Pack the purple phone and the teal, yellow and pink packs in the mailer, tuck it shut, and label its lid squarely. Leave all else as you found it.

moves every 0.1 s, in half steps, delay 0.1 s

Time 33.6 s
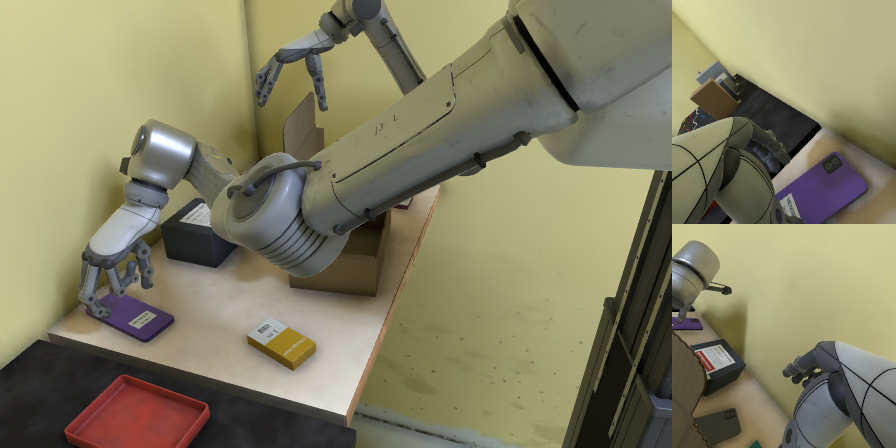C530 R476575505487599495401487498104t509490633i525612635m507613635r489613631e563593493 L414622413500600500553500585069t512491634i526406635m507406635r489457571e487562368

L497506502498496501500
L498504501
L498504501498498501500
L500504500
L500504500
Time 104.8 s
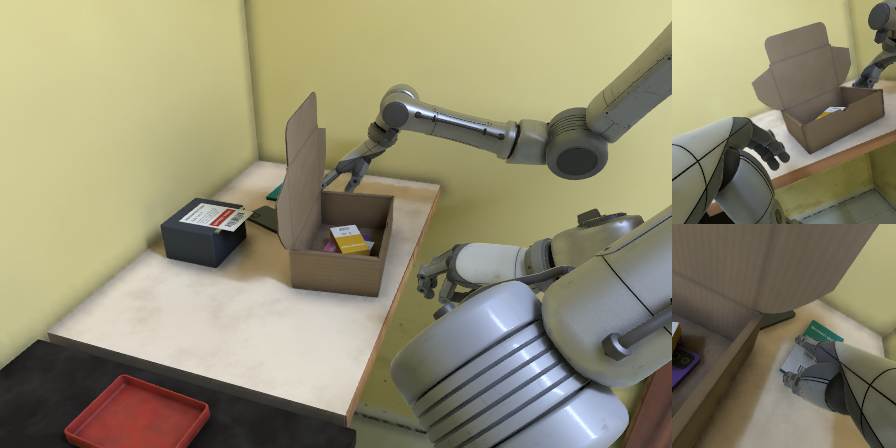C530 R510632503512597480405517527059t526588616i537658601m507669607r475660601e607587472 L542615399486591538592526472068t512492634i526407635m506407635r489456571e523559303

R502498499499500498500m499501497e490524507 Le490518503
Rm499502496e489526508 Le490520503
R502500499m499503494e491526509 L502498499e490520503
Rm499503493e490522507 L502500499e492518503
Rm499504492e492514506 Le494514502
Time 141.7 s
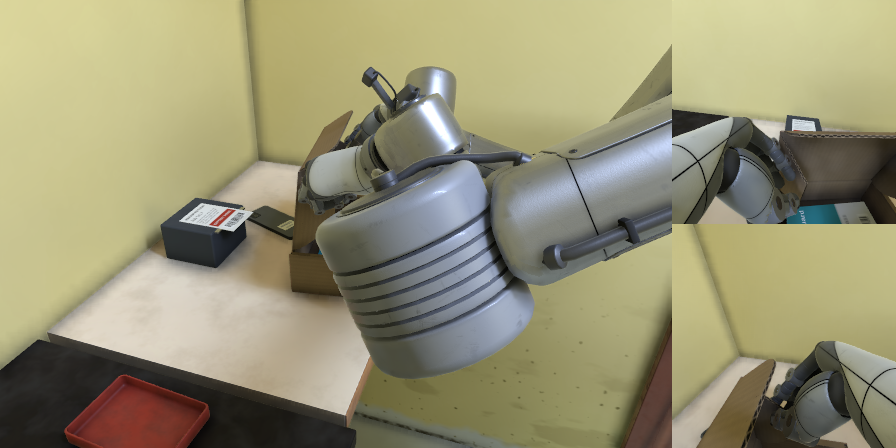C530 R505591477432571519526499597000t517543633i527558636m507555633r489547560e613594454 L499591429503578562600499497014t516466634i525436633m506434635r489457569e513542310

R531528492508498529500t500521491e567510531 L533526491496504505500t499505500i500490501m500494500
R531532495508498529500t500521491e566510517 L529528489495502506500t500501500i500494501m500499500r500500501
R529534496509498526500t500521491m500494498 L525528487496500508500t500503500i500492501m500497500
R529536499509500526500t500521491 L524530482497500507500m500499500
R527538500510500527500t500521491 L522532482497500507500t499505500i501491501m500495500
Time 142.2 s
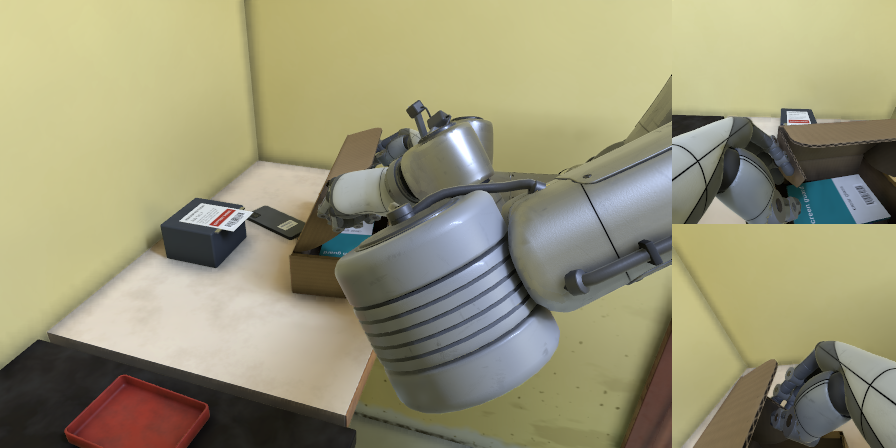C530 R512597476418552522526499597000t517543633i527557636m507555634r489547560e628597458 L506598427500581559600504495025t515470634i525428634m507429635r489456571e515547310

R524540502510498527500t500521491 L519532486496500508500t500502500i501495501m500499500e510518500
R520534503510494520500t500520492 L516526488t499504500i500493501m500496500
R514526505511492515500t500520491 L511520492498500504500t499506500i500492500m500494500
R508516501507494507500t500520491m498493496 L508512494t499509500i500488500m500491500
Rt500520491 Lt498510500i500487499m500490500
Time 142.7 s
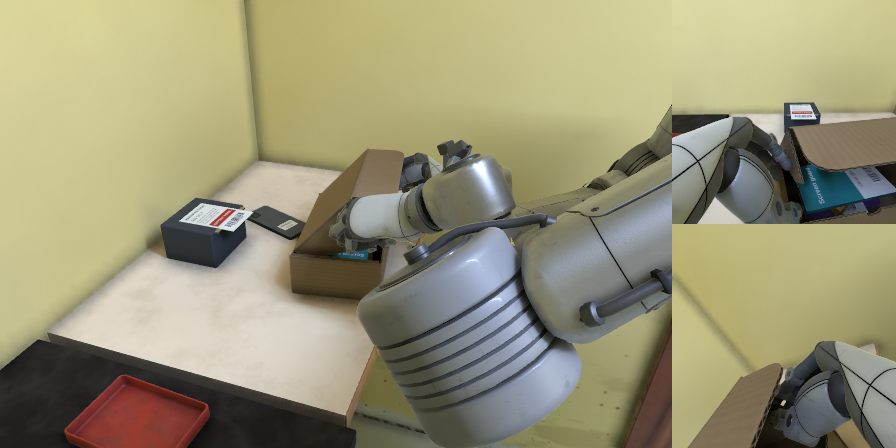C530 R517605477408532523523496597000t517543633i527557636m508556634r489547560e640597460 L510605423495582557599509494039t514476634i525418635m507423635r489456571e518552309

Rt500520492m499492496 Lt499509500i500488499m500491500
Rt500520492 L502498499
Rt500520492 Li501496500
Rt500521491 Li501499500
Rt500521491m499493496 L502496499t500502500m500499500
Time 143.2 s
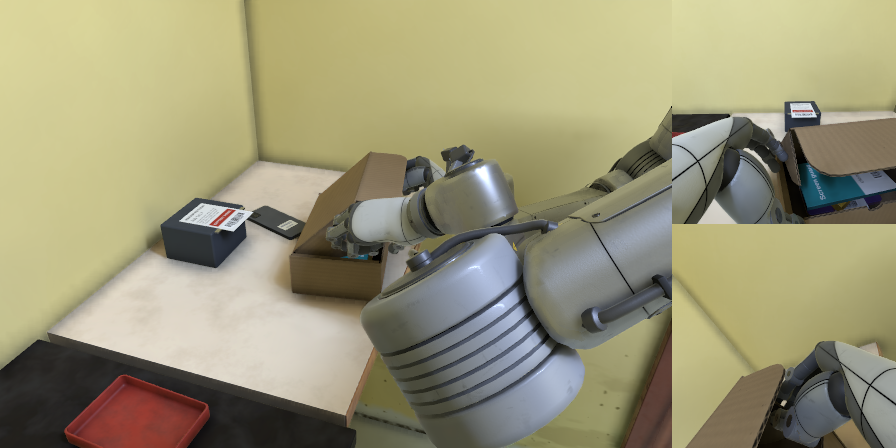C530 R518606477408531523522496597000t517543633i527557636m507556634r489547560e641597461 L511606423495582557599510494063t512487634i525404635m507411635r489456571e518553309

Rt500521492 L499486488498502501500t499505499i501497500m500495500
Rt500520492 L495472476496502501500t499506499i502495500m500493500
Rt500520492 L494450477486504495500t499505500e470444492
Rt500520491 L496432491477508492500i500501501e456416514
Rt500520491 L496418515467512489500i499504501e449394546
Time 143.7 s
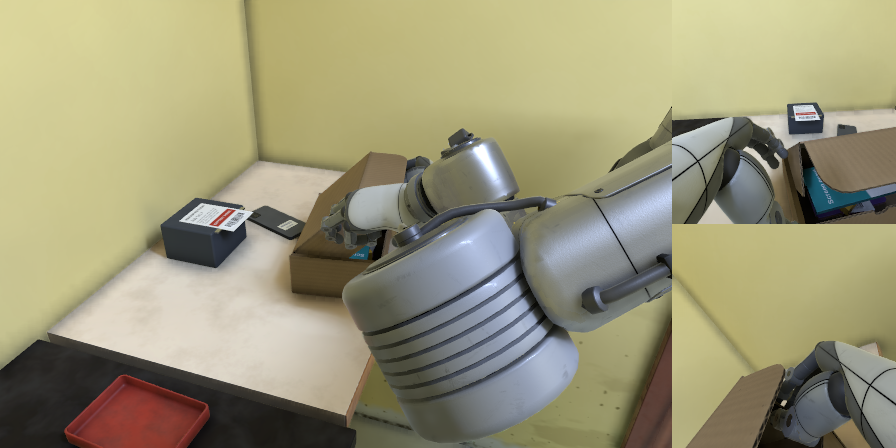C530 R518606477408531523522495597000t517543633i527557636m506556634r489547560e641597461 L510599419498586552599507492076t511494634i527399635m507404635r489456571e516547306

Rt500520492i494483493 L501414539462512488500e453386578
Rt500520492 L504426561461512486500e464392605
Rt500520492 L506446577459512485500i500501500e482408626
Rt500520492i498484493 L507472591459510480500e501430642
Rt500516494i499487494m500495497 L507494596458508476500e519446649
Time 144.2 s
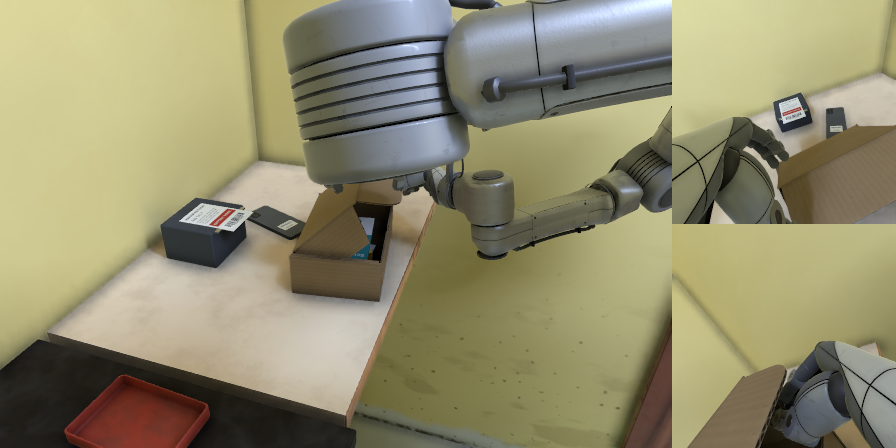C530 R517606477408531523522495597000t517542633i523556636m506556634r489547560e641597461 L510582432515597520598489481074t511494634i526404636m507404635r489456571e505521328

Rt500505498i500496498m500498499 L507514581465504479500
Rt500499500i499500500m500501500 L506526560474502484500
R500498497i499501500 L504536529486502491500
R504496495 L500532507495500496500
R522490489m500500499e515496507 L499520496
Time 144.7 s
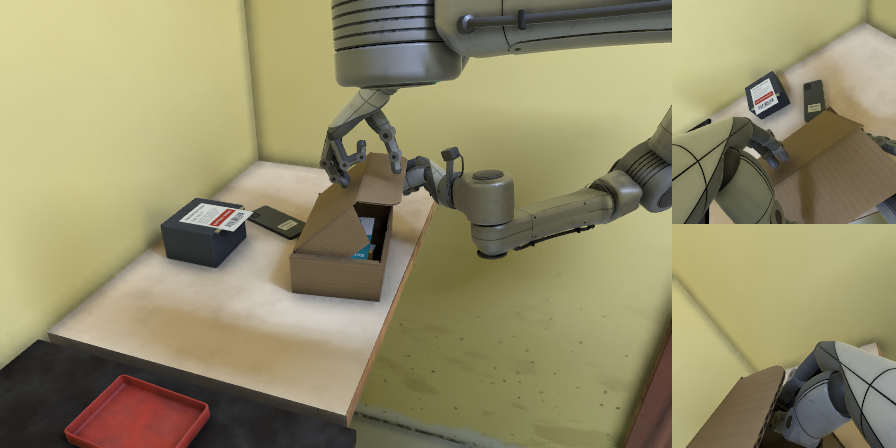C530 R518606478408531523522496597001t517541633i522559636m507558634r489547560e641597461 L511589448531595494593468484074t511494634i526404635m507404635r489456571e511516357

R546480484t500498500i500502500m500502500 L502506496
R572466483500498497500t499493500i500508499m500507500r500499503
R586452485501496494500t498490500i501513499m500511500r500499505e571494506
R571436496498494487500t498488501i502513500m500512501r500499506e553488519
R544420510496492478500t498488500i502511500m500512501r500499506e519486530 Lm500502500
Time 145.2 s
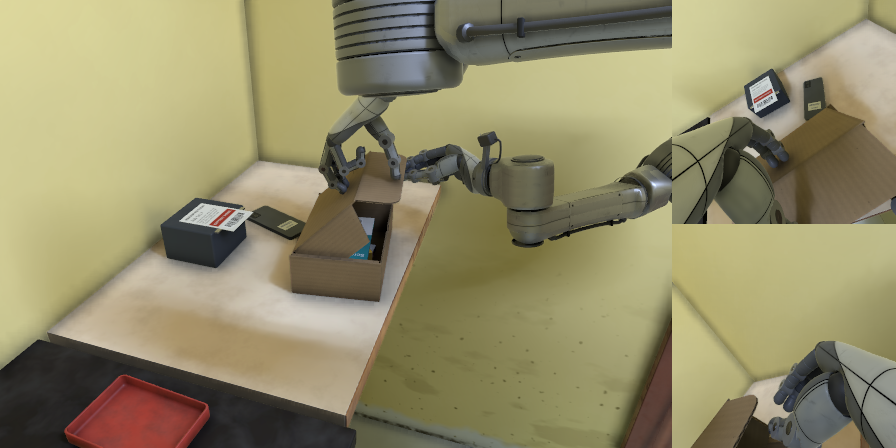C530 R533598475409535521520495598019t516533634i523569635m507567634r489546564e653596462 L511590448530595495594469484075t511494634i526404635m507402635r489456571e512517358

R509402530495486466500t498488500i502510500m500511501r500498505e470484551 Lm500503500
R479392542492482459500t498488500i501510500m500511500r500498504e421478572 Lm500504500
R451392548492478459500t498489500i501510500m500511500e379466585 Li500501500
R432396549494476460500t499492500i500508500m500508500e357450588
R418404544494476465500t499497500i500505500m500505500e354436581
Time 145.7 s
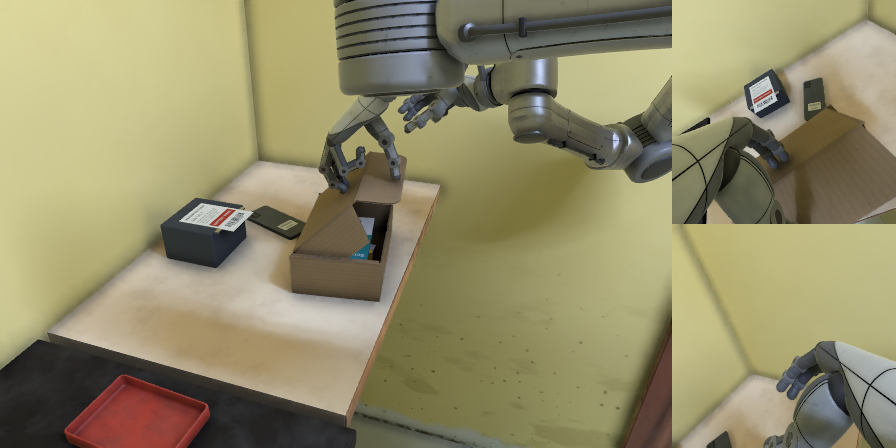C530 R530574484423563504503497600055t513514634i525585635m507586635r489543571e642590477 L511590448530595495594469484074t511494634i526404635m506404635r489456571e512517358

R408412539493474470500e361426568 Lm501503501
R397426535494470477500e379424555
R388442529496466484500e398426544
R384466517496460491500e422436532 Lm500502500
R384490503495452496500e441448520
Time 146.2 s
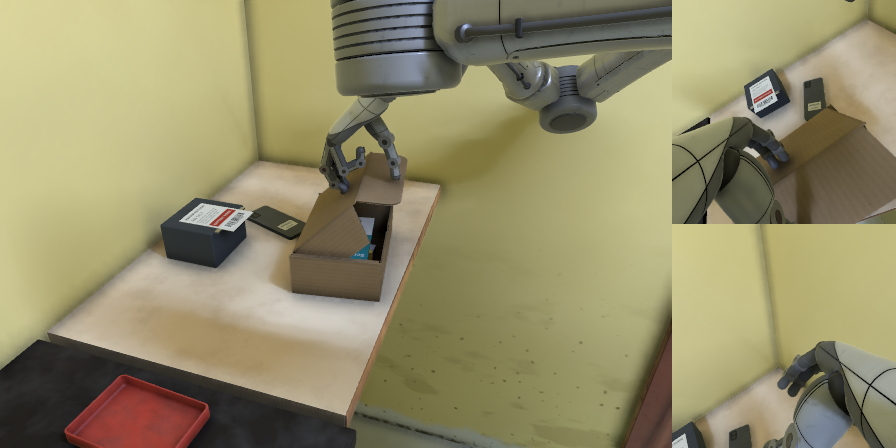C530 R499555493443580478470505595060t512513634i525589635m507589635r489543571e605568495 L511590448530595495594469484074t511494634i526404635m507404636r489456571e512517358

R395522487494446499500
R405546475493440500500
R420570461496436501500
R436586452496434501500 Lm500502499
R449598446497434500500
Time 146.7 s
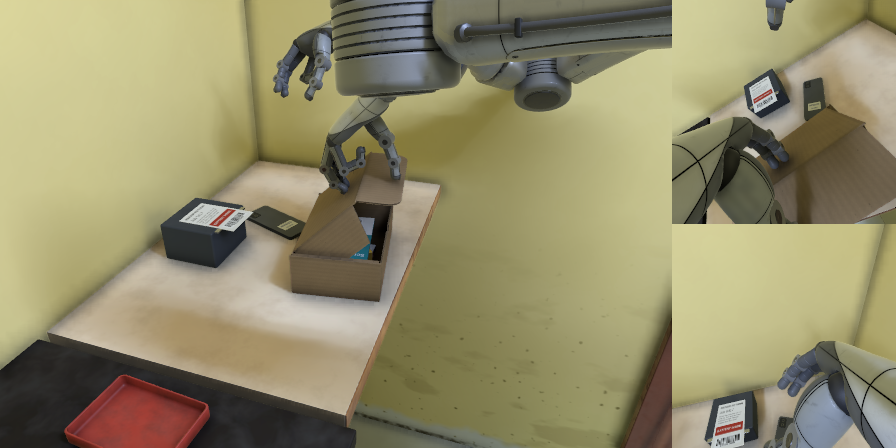C530 R478566485464579451428510568060t512513634i525589635m507589635r489543571e597561496 L511590448530595495594469484074t511494634i526404635m507404636r489456571e512517358

R459606443499436498500
R467610440500436497500
R473614435500436497500
R480614435503440498500
R486614436503442498500
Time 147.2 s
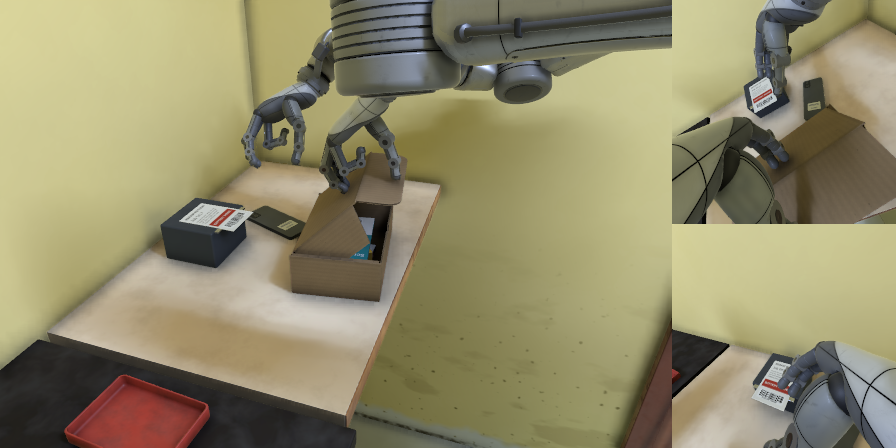C530 R469593469501579439402513514060t512513634i525589635m507589635r489543571e584556491 L511590448530595495594469484074t511494634i526404635m507404635r489456571e511517357

R494602443503450498500
R501584453504460499500 Lm500501501
R512564465504474499500
R522546476504486499500
R525536487503494498500
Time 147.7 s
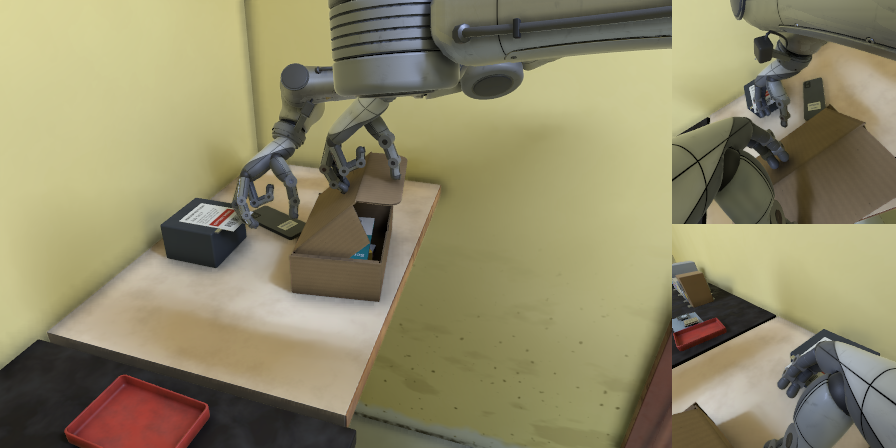C530 R470616457524580445404513477058t512513634i525589635m508584634r489543571e564549472 L511590448530595495594469484074t511494634i526404635m507403636r489456571e512517358

R512518496m498505501
Rm498505501
Rm497506501
Rm497508501 L500502497500500500500
L505510496503502518500t500498500i500501500
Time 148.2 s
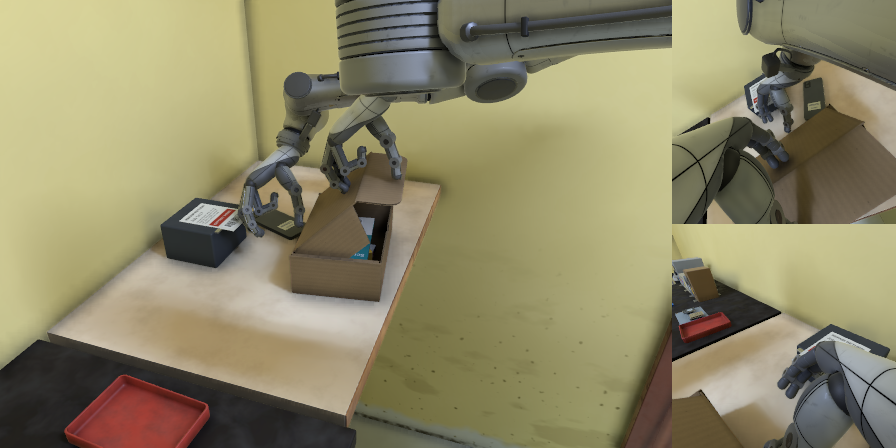C530 R470617456523581446404511476058t512513634i525589635m509584635r489543571e564549471 L512590448530595495594470484074t511494634i526404635m507403636r489456571e512517358

Rm496509500 L509520496507502537500t500493500i500504500m500504499r500500498
Rm496510500 L509526496509500543500t500487500i500507500m500506499r500500497
Rm495510500 L505526496508500539500t500492500i500504500m500504500r500500497e511516515
Rm495511500 L499526498508500531500t500494500i500504500m500504500r500500497e511516515
Rm494511500 L493524500507500527500t500494499i500504500m500504500r500500497
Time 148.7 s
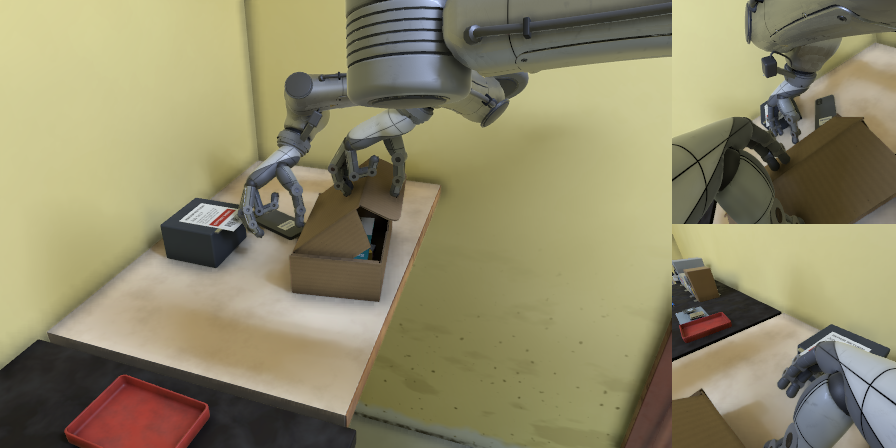C530 R471617456523581446404511476058t512513634i525589635m508586635r489543571e564549471 L512595448497600501598503482062t512488634i526410635m507409635r489456568e514520361

L487522499505500524500t500494499i500504500r500499497
L487520499504500522500t500492499m500503500
Rm495511500 L487518499504500522500t500492500
L488516501506500525500t500491500i500503500m500502500
Rm495512500 L490516500505500528500t500492500r500500501e514516517
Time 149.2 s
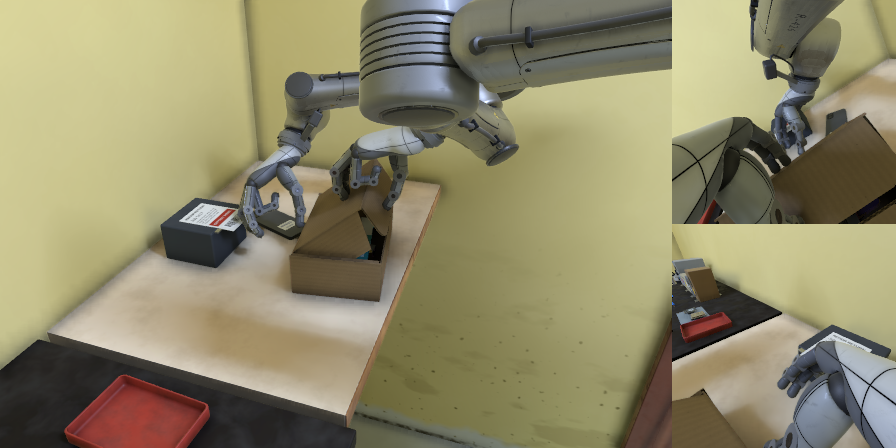C530 R471617456523581446404511476059t512513634i525589635m507587635r489543571e564549471 L510599448478597504596522482056t513486634i526414635m507413635r489455565e516524363

L492514499507500530500t500494500m500502500e516516518
L493512500507498527500t499495500m500501500e517518520
Rm494513500 L494510499506498525500t500497500r500500501
L494510499504500519500t500497500
L496510498503500510500t500498500
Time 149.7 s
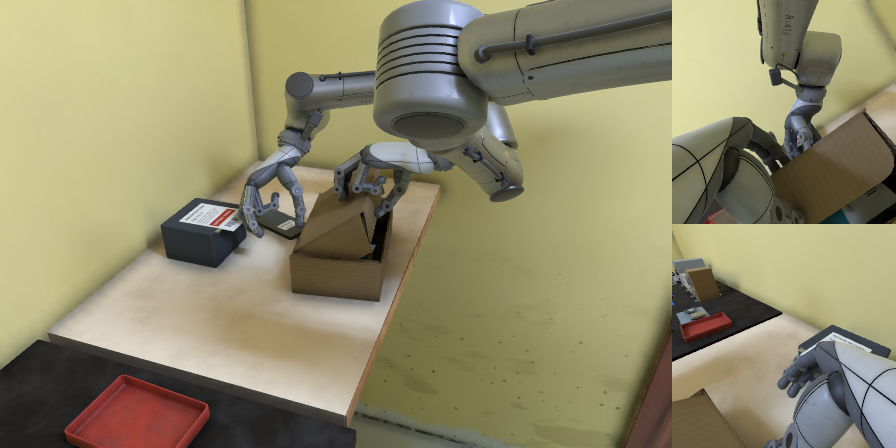C530 R471617456523581446404511476059t512513634i525589635m507587635r489543571e564550471 L509601448455589508587546484050t513482634i526416635m507415635r489455566e520529368

L496510498t499498500
Rm494513500 L499512498t500494499i500504500m500504500
L500514497500500500500t500494499
L500516497499500496500i500504500m500504500
Rm495513499 L499514498499500491500t500494500i499505500
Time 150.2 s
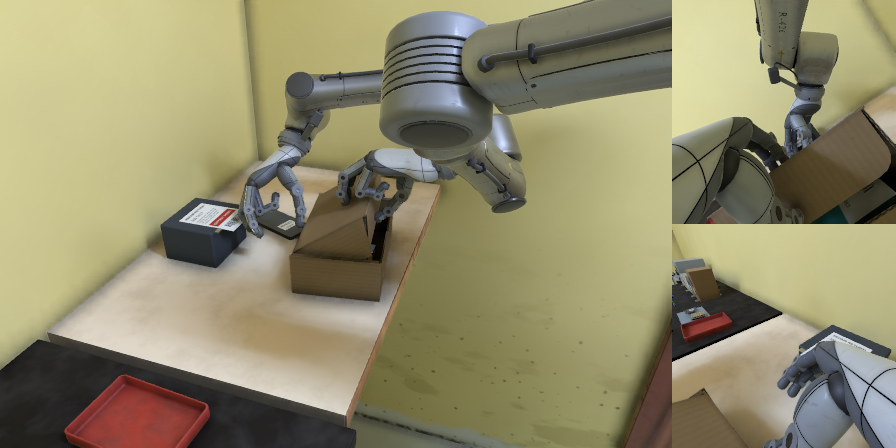C530 R471617456523581446404511476059t512513634i525589635m507588636r489543571e564550471 L510604448454589508587546484047t513481634i526417635m507417635r489455566e521531369

L499512498498500487500t500493500
L499510498497500482500
L499510498497500482500t500492499i500503500r500500499
L496508498497500485500t500493499e493490493
L496506498497500485500t500493499m500503500r500500498
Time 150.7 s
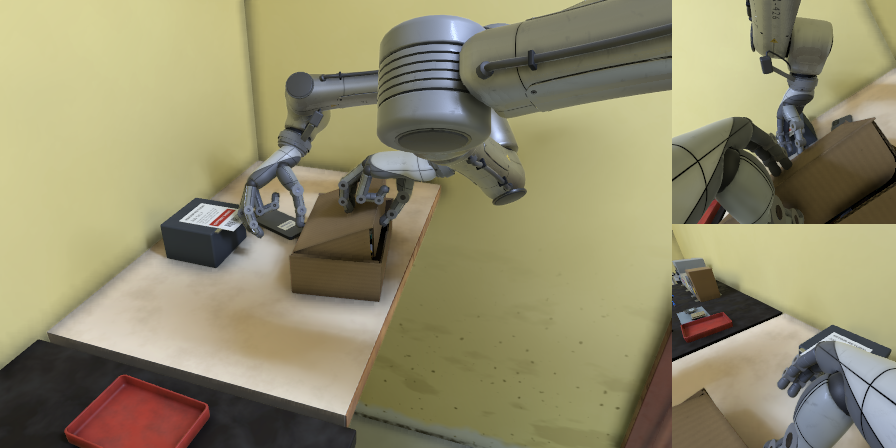C530 R471617456523581446404511476059t512513634i525589635m507588635r489543571e564550471 L511606448465593507592536483046t513481634i525419636m507417635r489455566e520531367

L494506499496500488500t500494499i500502499
Lt500495499i500501499m500502500
Rm495514500 Lt500495499
L494504499500500497500t501492499i500503500m500503500
Lt501491499
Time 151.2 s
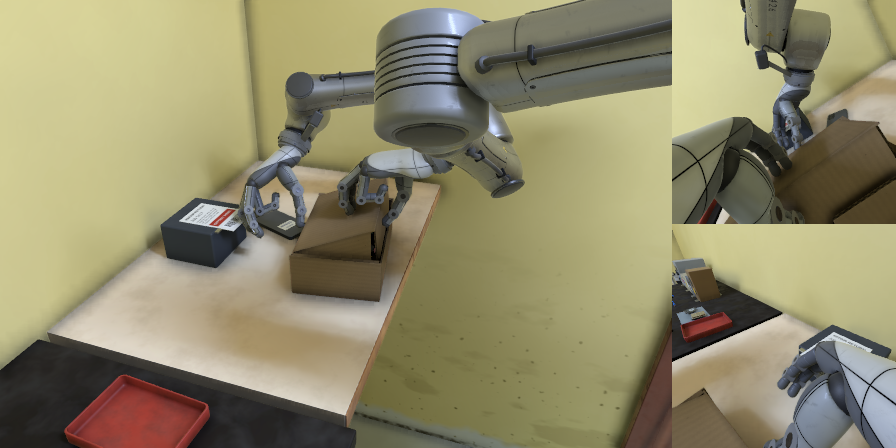C530 R471617456523581446404511476060t512513634i525589635m507588635r489543571e564550471 L512606448470595505594531482048t513483634i526419635m507417635r489455564e519530366

L496504498t501491499
L499506498499500488500t501493499i500501500m500502500r500500502
L503508498495500476500t500497500i500499500m500501500r500501504
L506508498494500467500t500502500i500495500m500497500r500501506
Rm495514499 L506508498493500463500t500501500i500498500m500500501r500501505e487490482
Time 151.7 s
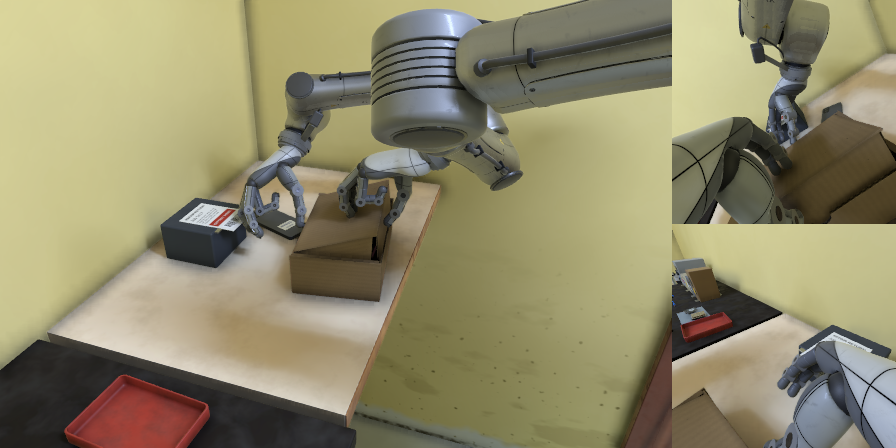C530 R471617456523581446404511476059t512513634i525589635m507588636r489543571e564550471 L513607448480598504596520482048t513481634i526417635m507415635r489456567e518530365

Rm495514499 L506506498492500461500t499505500i500495500m500498500e488486487
L503506498492500461500t499505500i500495500m500498500
L499508498493500463500
L496510498493500466500
L494510499496500478500
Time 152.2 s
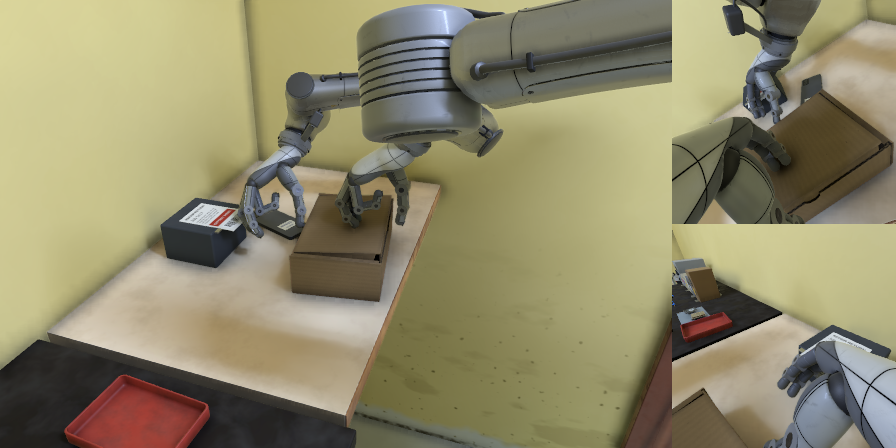C530 R471617456522581446404511476059t512513634i525589635m507588635r489543571e564550472 L516609447517599497597483482061t512487634i526410635m507409635r489457571e515528360

Rm495515499 L497510500499500491500
L499508498
hold
Li500501500
Rm494515500 Lm501501500
R501506502t500502500i500499500m497508500 L496502498i500502500m501502500
R495490504501504492500t501505500i500495500m499498500 L495490486
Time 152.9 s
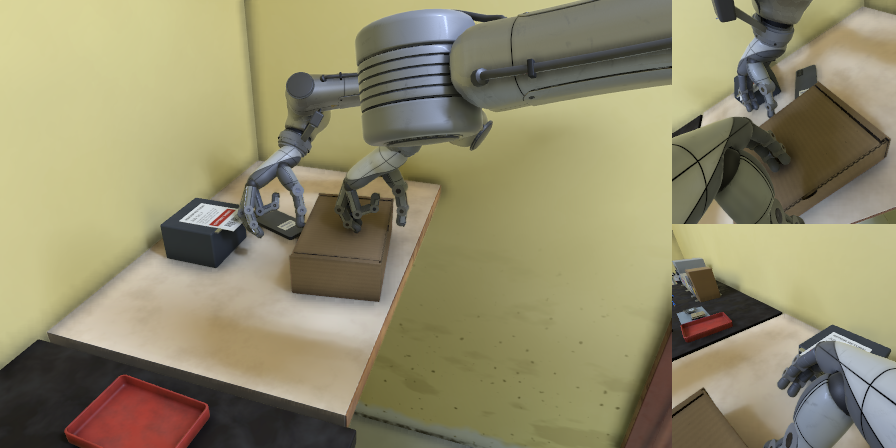C530 R471617456523581446404511476059t512513634i525589635m507588635r489543571e564550472 L516610447520598496596479482061t512487634i526410635m507410635r489457571e515528360

R488470504503506493500t501508500i500492500m500493500 L493476473503500500500t500499500i500502500m500501500
R484456504508514504500t502510500i500490500m500491500 L490470448508498504500m499500500e471478447
R488452501515524514500t500501500i500499500m500499500 L491474423510496507500
R500462497522534524500t500509498i500496499m500495499r500500499 L494486399520496510500
R504474492526540533500t500499500i500499500m500499500r500500501 L494502381528496512500
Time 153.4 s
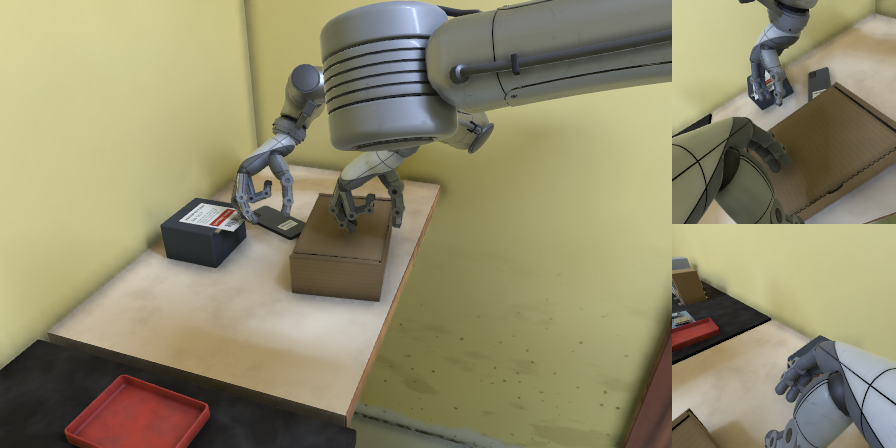C530 R466611458515585450401509485042t514522634i525579635m507580635r489543571e571554478 L513606438518598501597483483059t512487634i526412635m507412635r489457571e510525349

R507486485527538535500t500502500i500496500m500496500r500500501 L490520379531494509500i500499500e489536351
R506492481527534535500t500501501i500497501m500497501 L487532393530494508500
R510502483527532535500t500503500i500497500 L492536420525496504500
R514506485529530533500t500508499i500496499m500496499r500500499 L496530444517498503500
R513510488531528532500t500499500i500499500m500499500 L501518470508500501500
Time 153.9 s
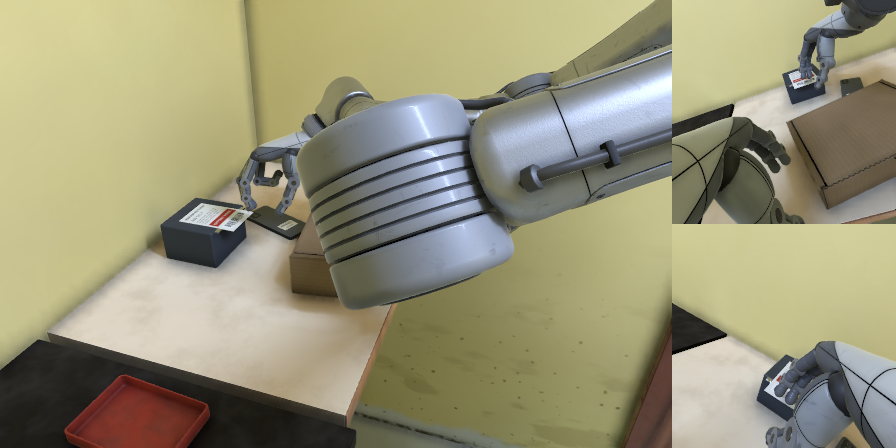C530 R466607456475593474404479516034t514525634i525576636m507576635r489543572e591574477 L511610412508596527599496484059t512487634i526411635m507412635r489457571e509534313

R507512490534528530500t500501500i500499500m500499500e527560404
R495514494534528527500t500498501i500501501m500501501e508538418
R480514497534524523500m500501500r500500501e488516439 L500500500
R470510499526516516500e471494469
R466506505517510510500e461480494
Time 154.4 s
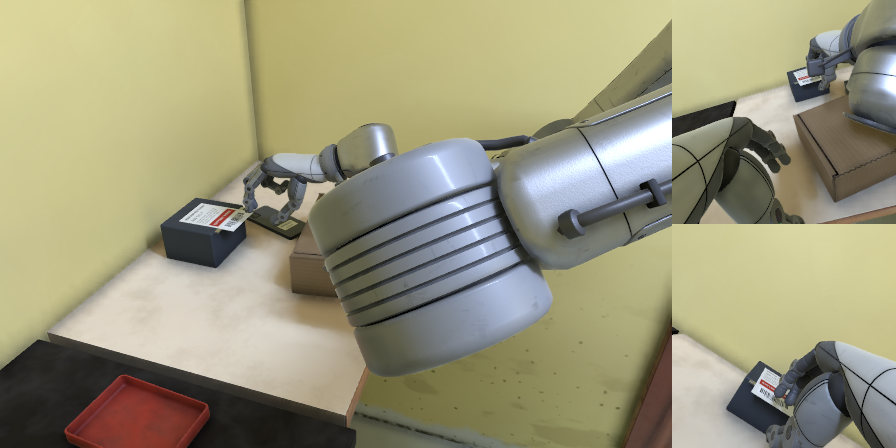C530 R464610456450586510418450528032t515527634i525575636m507574636r489543571e596586457 L511612408508595530599497484059t512487634i526411635m507412635r489457571e511537307

R476500508e470482502
Re484490502
hold
L504498499
hold
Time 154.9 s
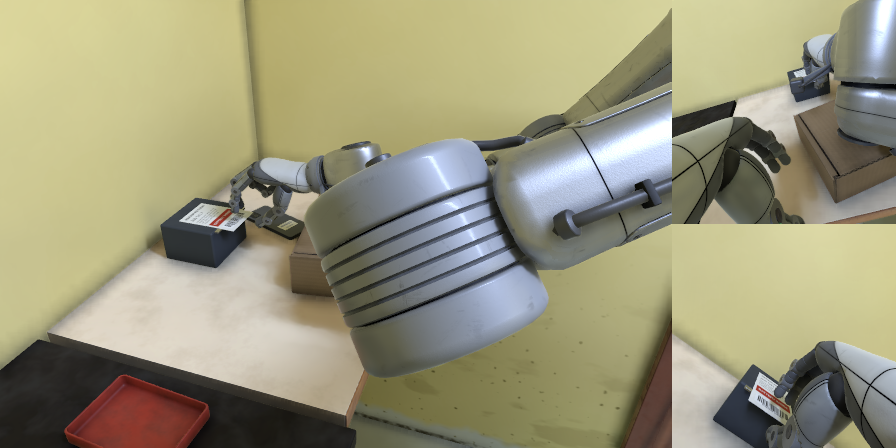C530 R458611457447583518422444527032t515527634i525575636m507575635r489543572e591584457 L510612408508595530599497484059t512487634i526411635m507412635r489457571e511537307

hold
L501500502
R501498502 L501500504
hold
hold
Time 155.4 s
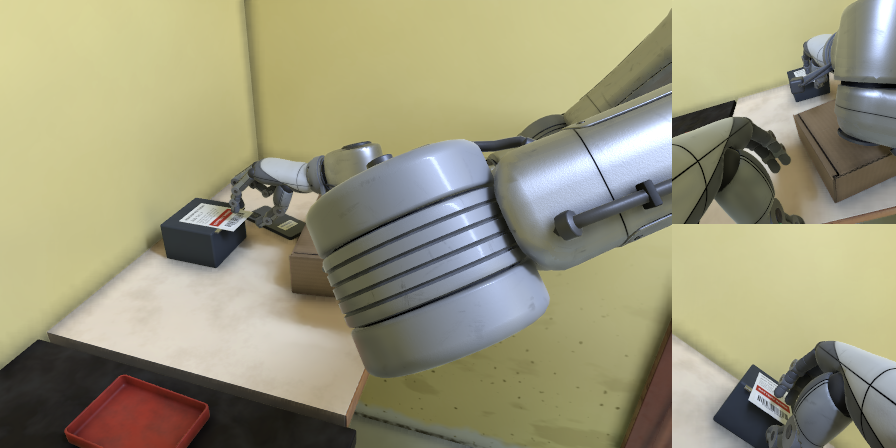C530 R458611457447583518422444527032t515527634i525575636m507575635r489543572e591584457 L510612408508595530599497484059t512487634i526411635m507412635r489457571e511537307

hold
R486506508500502500500
R467512516500504500500t500503500i500497500m500498500
R462510515t501506500i500493500m500495500
R467504512
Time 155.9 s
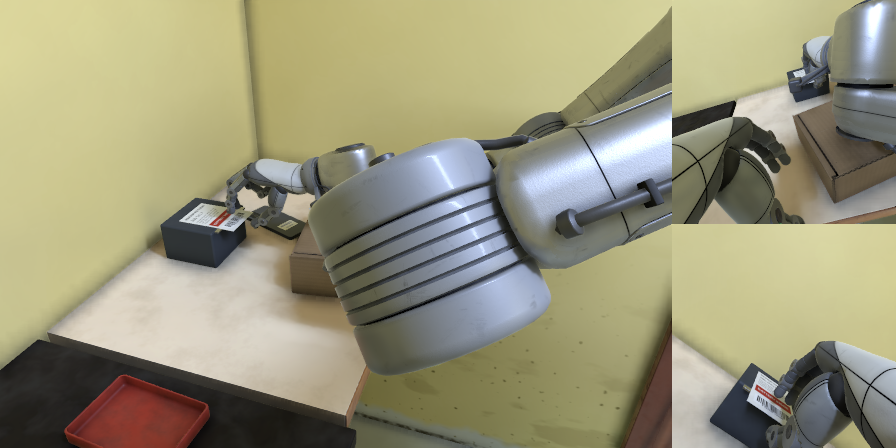C530 R455613459448583519422444528031t515527634i525574636m507575635r489543572e588582455 L511612408508595530599497484059t512487634i526411635m507412635r489457571e511537307

R483498507t501505500i500493499m500495500
Rt501505500i500493499m500495500
R506496501t501504500i500494500m500495500
Rt501505500i500496500m500495500
R503498500t501505500i500495500m500495500
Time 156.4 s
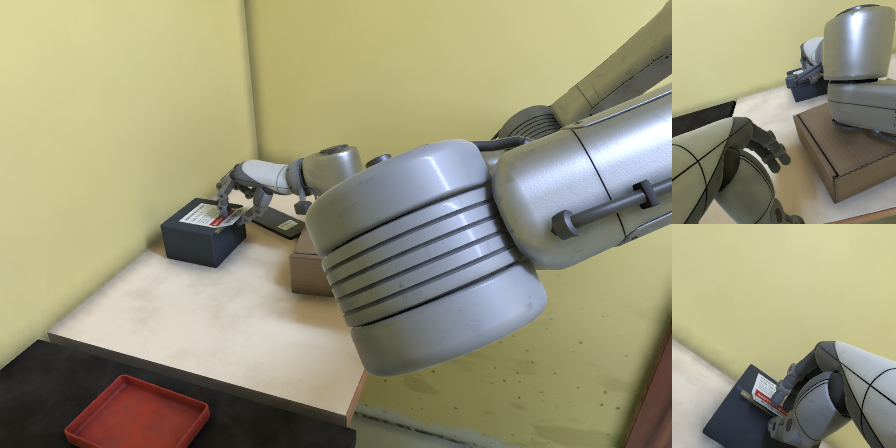C530 R450614461448583519422444529011t516536634i526562636m507565635r489543572e583579454 L511612408508595530599497484059t512487634i526411635m507412635r489457571e511537307

Rt501505500i500495500m500495500
Rt501505500m500495500
R502496499t500500499i500500499m500495500
R502494499t500502499i499497499m500499499
Rt501506498i499494498m500498498r500500499
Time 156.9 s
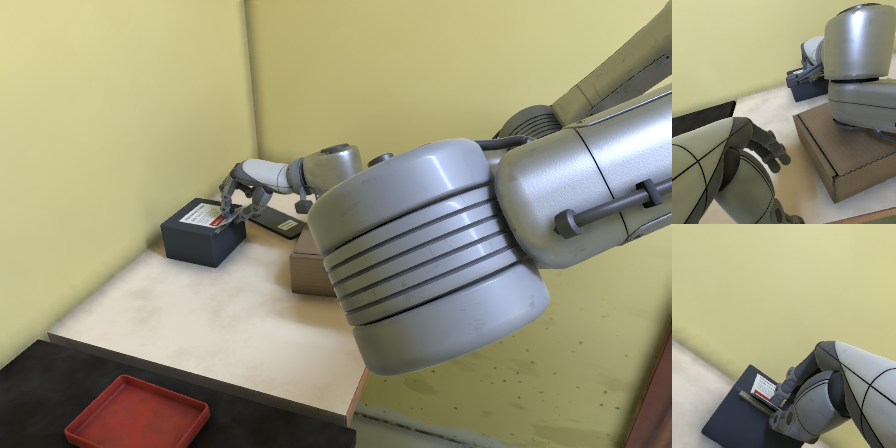C530 R450613461448583519422444529003t517541635i526560636m507560636r489543572e583578454 L510612408508595530599497484059t512487634i526411635m507412635r489457571e511537307

Rt501511497i499493498m500497498r500500497
R504496499t501508498i499496499
Rt500507498i499495499r500500497
Rt500507498i498494498m499497499r500500497 L502498499
Rt500509497i498493497m499496498r500500497
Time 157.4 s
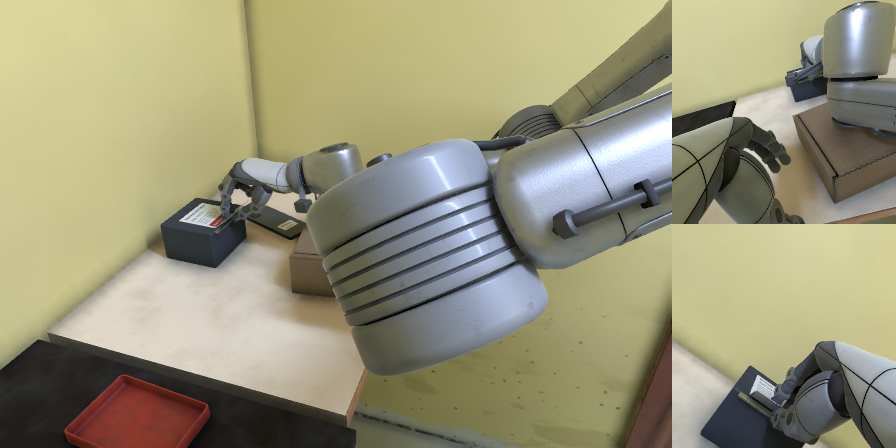C530 R450613461448583519422444529000t517543634i526558636m507558635r489543569e583579454 L510612408508595530599497484059t512487634i526411635m507412635r489457571e511537307

Rt500510497i498493497m499495498r500500497
R503492500t500510497r500501497
R503482500t500509497r500501497
R501472502t500509497r500501497
R498464501t500508497
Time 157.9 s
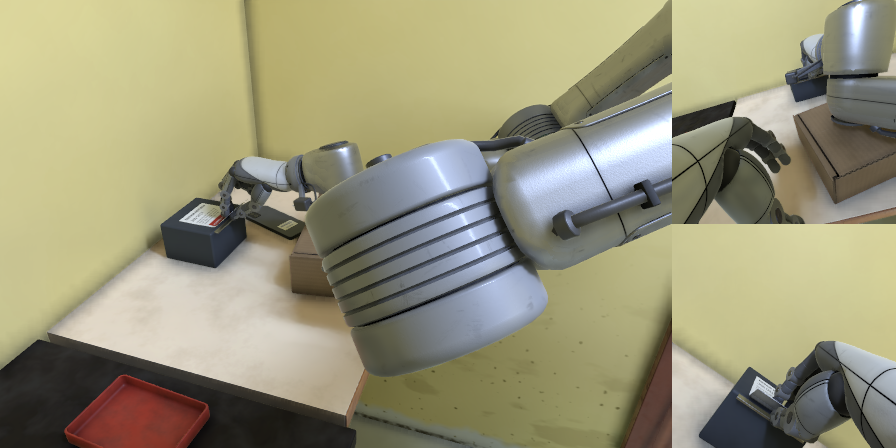C530 R449612461448583519422444529000t517544634i525558636m506558635r489544563e583578454 L510612408508595530599497484059t512487634i526411635m507412635r489457571e511537307

R495454504t499508498r500501498
R492446503t499508498
R492442503t499508497i499494498r500502499
R497440502t499508497e485482521
R503438500t499508497m500495497e489480530
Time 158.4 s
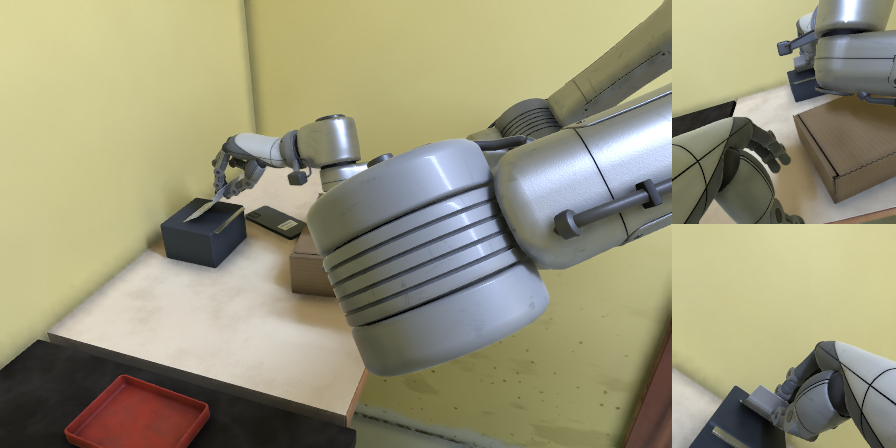C530 R448600462448583519422444529000t518545634i525557635m506557635r489546560e581576457 L510612408508595530599497484059t512487634i526411635m507412635r489457571e511537307

R510440500501500502500t499508497e495484528 L501498502502500499500
R530452498504498505500t498508497e518504524 L487494512503508498500
R555466495505496511500t498508497m500496498e545524524 L468488523508518497500e492474496
R586478490507494517500t498508497 L449476542515526497500e489466498
R608488486508492519500t498508497 L434468560518528497500e489468508
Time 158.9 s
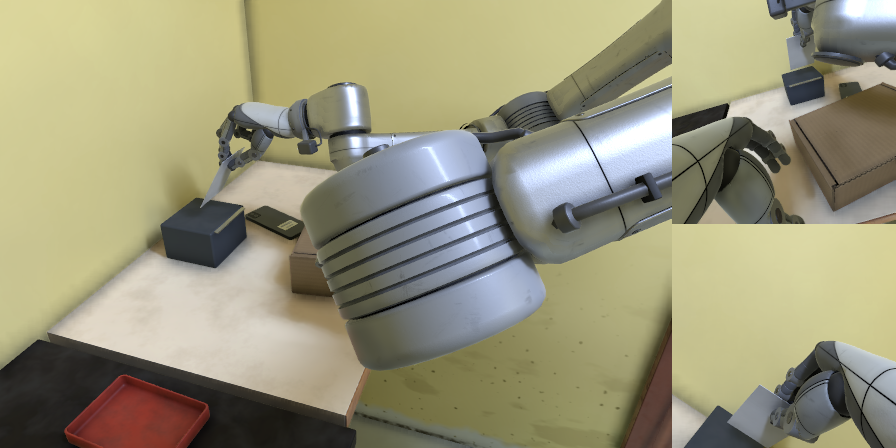C530 R453587461444581520424441526000t518544634i526556635m507557634r489547560e585577465 L507611411511594532597496478059t512487634i526411635m507412635r489457571e510535307

R622496484508490521500t498508497 L430466580517520503500e490482537
R623502483508488521500t498508497i499495498 L428468596514512509500e494498563
R624508480506490518500t498508497 L430478602511506515500e500510582
R621510477504490516500t498508497 L434484597507502517500e504514588
R613514475504490516500t498508497 L449490576506498515500e508518573
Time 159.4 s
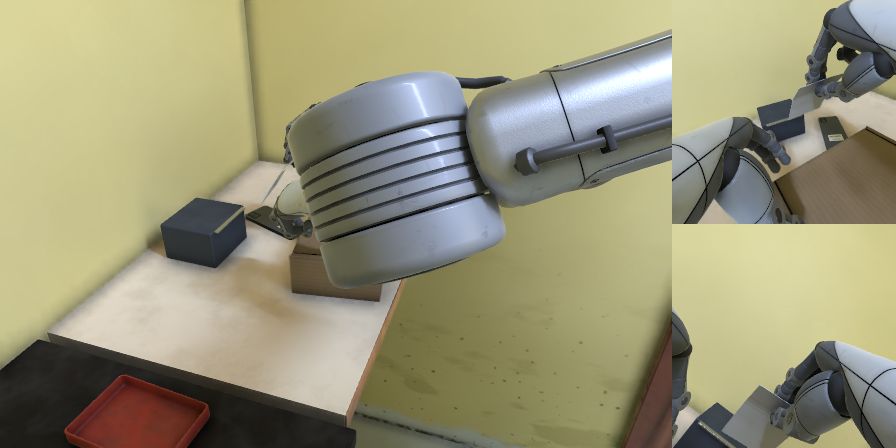C530 R486585457428567519435426515000t517544634i526556635m507557634r489547560e623592469 L486604435512590542592505462059t512487634i526411635m507412635r489457571e508531322

R602516478503492518500t497508498 L464492553504498512500
R579514483501494514500t497508498 L483496524
R554512486500496510500t497508497
R529508492t497508497
Rt497508497 L499500498501500502500
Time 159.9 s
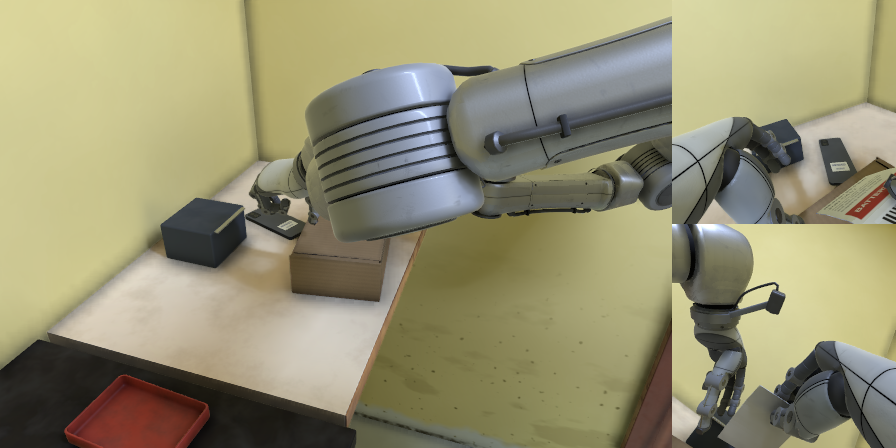C530 R506587453420558516443418511000t517544634i526556635m507557634r489547560e644597461 L479603445506590543592512462059t512487634i526411635m507412635r489457571e508532329

Rt497508497
Rt497508497
Rt497508497
Rt497508497
R504496495t497508497 L504496495
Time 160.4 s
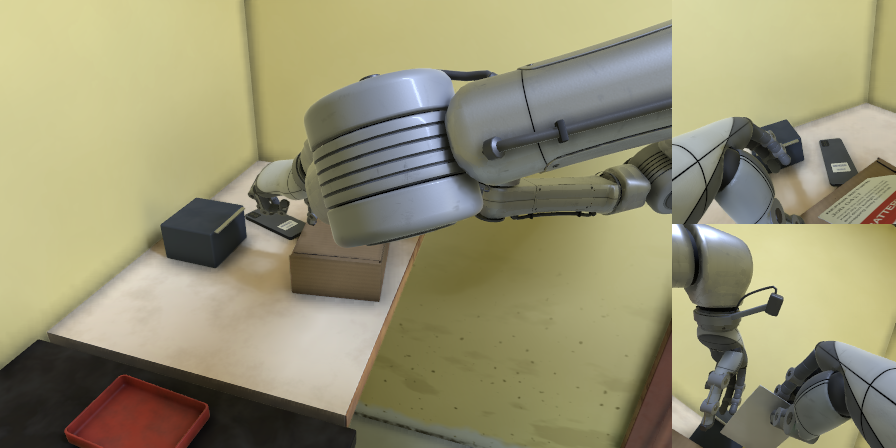C530 R507588453420557516444418511000t517544634i526556635m507557634r489547560e645597460 L479603445506590544592512462059t512487634i526411635m507412635r489457571e509533329

Rt497508497 L504496495
Rt496508497
Rt496508497m499495497
Rt496508497
Rt496508498i499496499
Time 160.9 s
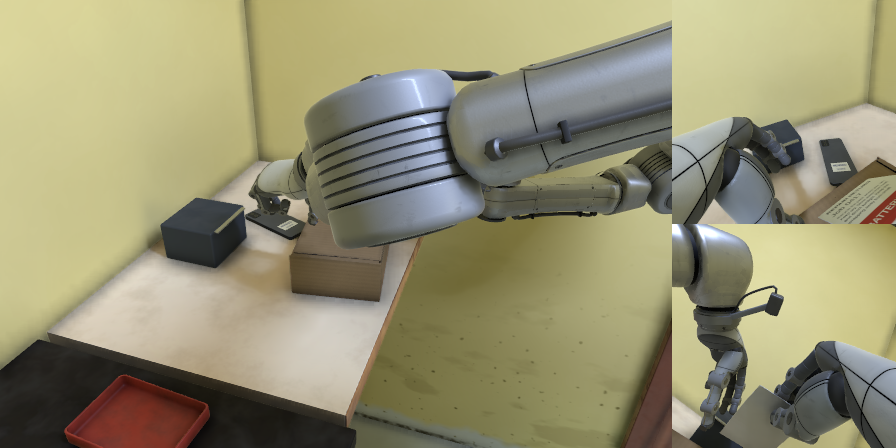C530 R507588453420557516444418511000t517544634i526556635m507557634r489547560e645597460 L479603444506590544592512462059t512487634i526411635m507412635r489457571e509533329

R498504501501498504500t496508498m500496498
R492514506500498510500t496508497e495508466
R490528507499498508500t496508497e495508469 L506498498504504499500
R491538504499496506500t496508497 L511498502512510496500
R494540502499496506500t496508497 L515500507520514493500
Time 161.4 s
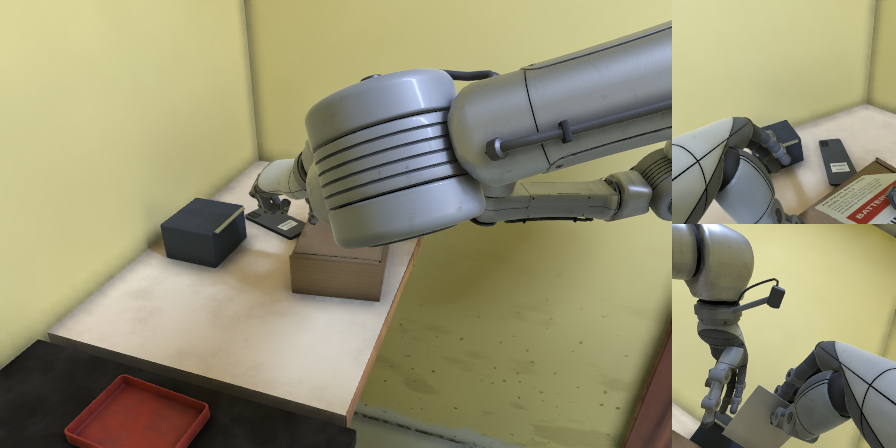C530 R506591454417554515447416511000t517544634i526556636m507557634r489547560e645598455 L480603445506589545591513462059t512487634i526411635m507412635r489457571e509533328

R501536502t496508497 L520502510524518492500
R512534499t498504499i499498499m500498499 L524500517524518492500
R521530495t500500501i500501500m500499500 L529500523523518491500
R523528494t500499500m500501500 L532500531519514492500
R520528493i500501500 L530502535511508495500
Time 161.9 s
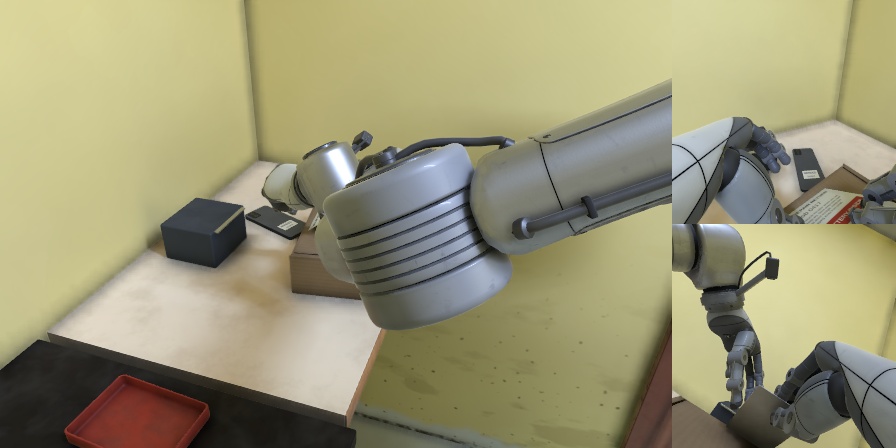C530 R507601454415552513449414510000t517543634i526557636m507557634r489547560e646595466 L485603450520578559586515450059t512487634i526411635m507412635r489457571e513545324

R513526493t500499499i500501500m500502500 L525506534
R508524494t500498500i500502500m500502500 L520514528
R505516496t499494500i500505500m500505500 L513512518
R502508496t498490500i500509500m500507501r500498505
Rt498490500m500506501
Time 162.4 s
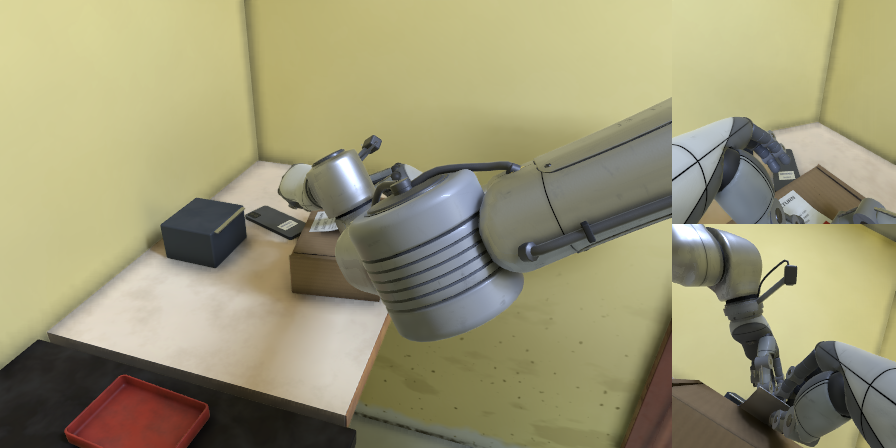C530 R510608453415552513449414510006t517539634i526561636m507561634r489547560e647594469 L491606458524575561584515448059t512487634i526411635m507412635r489457571e517551330

Rt499492500i500504500m500504501r500499506
Rr500499506
Rr500499505
hold
R502498499t500500501r500499502
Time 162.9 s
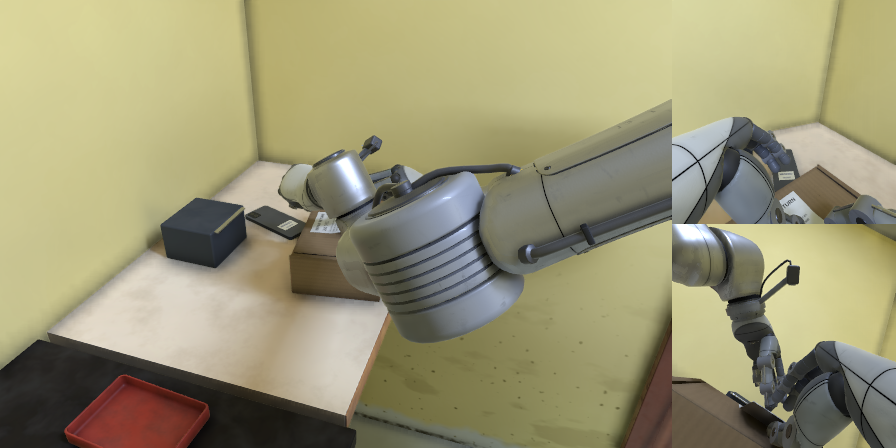C530 R509608453415552513449415510020t515530634i526567636m507566635r489544570e647594469 L491606458524575562584516448059t512487634i526411635m507412635r489457571e517551330

Rt500501501
hold
Rt500502500
hold
Rt500502500
